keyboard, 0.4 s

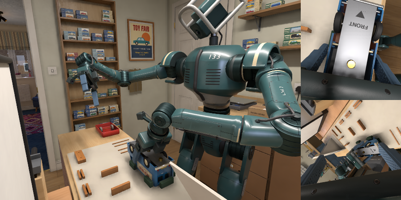R -244 125 678, 31 70 -64, 5 66 75, 110. L -19 330 571, -27 87 42, 84 1 54, 91. Base. Camera 390, 0 21 98, 100 2 0

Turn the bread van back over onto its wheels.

L> s1 x24
